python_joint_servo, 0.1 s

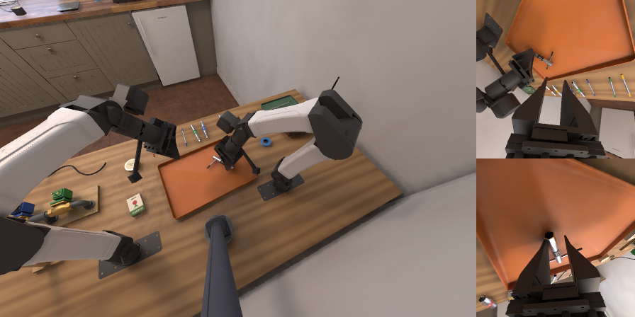R joints 32 -16 144 31 72 7, 218 -134 23, 13 45 -88, -49 80 33, 32. L joints 40 -2 99 59 68 -2, 261 51 165, 4 -52 -85, 73 60 -33, 30. Camera -98 -28 630, 48 -22 -85, -42 -91 0
right.servo_j([0.555, -0.284, 2.511, 0.540, 1.255, 0.126])
right.gripper.move(0.032)
left.servo_j([0.694, -0.032, 1.734, 1.034, 1.187, -0.030])
left.gripper.move(0.030)

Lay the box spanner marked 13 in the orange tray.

right.servo_j([0.555, -0.285, 2.509, 0.545, 1.259, 0.125])
left.gripper.move(0.029)
